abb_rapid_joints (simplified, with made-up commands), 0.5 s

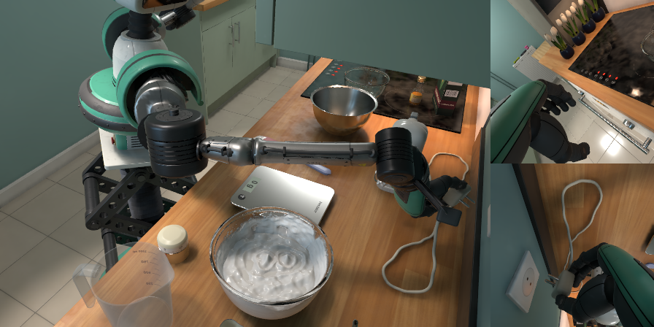R joints 48 106 -41 71 133 -61 146, 472 -681 187, 99 5 -16, -17 18 -97, 26, tips 21 24 124, 19 72 126, 6 58 124, -10 43 55, -22 42 51. L joints 93 52 -51 115 55 -107 60, 521 219 250, 17 4 -98, -95 -27 -17, 60, tips 15 -9 124, 21 -84 126, 4 -84 126, -12 -85 122, -27 -87 109. Torso joints 229. Base. Camera -53 -1014 632, 29 74 -61, 93 -37 0
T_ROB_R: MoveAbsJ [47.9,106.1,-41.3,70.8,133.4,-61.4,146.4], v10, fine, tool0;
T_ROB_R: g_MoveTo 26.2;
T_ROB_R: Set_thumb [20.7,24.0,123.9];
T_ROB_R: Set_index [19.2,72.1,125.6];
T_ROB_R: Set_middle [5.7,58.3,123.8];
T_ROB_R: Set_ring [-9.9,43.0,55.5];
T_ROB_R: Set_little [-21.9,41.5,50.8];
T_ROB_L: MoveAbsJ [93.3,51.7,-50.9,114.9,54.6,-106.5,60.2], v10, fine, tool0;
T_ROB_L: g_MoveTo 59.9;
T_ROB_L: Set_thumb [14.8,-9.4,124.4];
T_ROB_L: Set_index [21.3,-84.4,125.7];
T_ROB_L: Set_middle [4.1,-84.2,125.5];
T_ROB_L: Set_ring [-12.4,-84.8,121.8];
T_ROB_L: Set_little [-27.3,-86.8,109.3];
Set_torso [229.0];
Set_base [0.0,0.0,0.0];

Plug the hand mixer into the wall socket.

T_ROB_R: MoveAbsJ [47.9,106.1,-41.2,70.9,133.4,-61.3,146.5], v10, fine, tool0;
T_ROB_R: g_MoveTo 10.1;
T_ROB_R: Set_thumb [21.3,69.8,100.7];
T_ROB_R: Set_index [19.4,33.6,108.9];
T_ROB_R: Set_middle [5.9,55.8,122.7];
T_ROB_R: Set_ring [-10.3,42.6,55.7];
T_ROB_R: Set_little [-21.2,40.7,51.7];
T_ROB_L: MoveAbsJ [93.3,51.7,-50.9,114.8,54.6,-106.5,60.1], v10, fine, tool0;
T_ROB_L: g_MoveTo 60.0;
T_ROB_L: Set_index [21.2,-84.6,125.7];
T_ROB_L: Set_middle [4.2,-84.4,125.6];
T_ROB_L: Set_ring [-12.4,-85.0,121.8];
T_ROB_L: Set_little [-27.2,-86.1,109.4];
Set_base [0.7,0.9,-0.1];
